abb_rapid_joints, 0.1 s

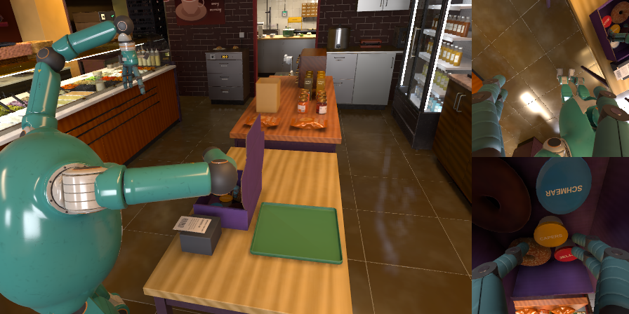R joints 87 49 -83 96 70 -57 -48, 556 -78 57, 36 21 -91, -51 86 0, 64, tips 0 -41 145, 12 40 147, -12 40 147. L joints -19 146 56 77 137 -106 120, 395 283 467, 0 0 -100, 0 -100 0, 126, tips 0 75 145, 12 -74 147, -12 -74 147. Torso joints 474. Base. Camera -91 -983 751, 56 71 -43, 77 -63 -4
T_ROB_R: MoveAbsJ [87.2,48.9,-82.7,95.9,69.5,-56.7,-48.0], vmax, fine, tool0;
T_ROB_R: g_MoveTo 63.5;
T_ROB_R: Set_thumb [0.0,-40.9,145.3];
T_ROB_R: Set_index [11.5,39.8,146.7];
T_ROB_R: Set_middle [-11.5,39.8,146.9];
T_ROB_L: MoveAbsJ [-18.9,146.3,55.9,77.0,137.1,-106.1,120.0], vmax, fine, tool0;
T_ROB_L: g_MoveTo 126.1;
T_ROB_L: Set_thumb [0.0,75.1,145.4];
T_ROB_L: Set_index [11.5,-74.1,146.5];
T_ROB_L: Set_middle [-11.5,-74.1,146.5];
Set_torso [474.1];
Set_base [0.0,0.0,0.0];

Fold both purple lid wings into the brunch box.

T_ROB_R: MoveAbsJ [89.9,52.5,-79.6,98.8,75.9,-59.8,-50.1], vmax, fine, tool0;
T_ROB_R: g_MoveTo 64.4;
T_ROB_R: Set_thumb [0.0,-41.0,145.4];
T_ROB_R: Set_index [11.5,39.7,146.8];
T_ROB_R: Set_middle [-11.5,39.9,146.9];
Set_base [-0.1,0.0,0.0];
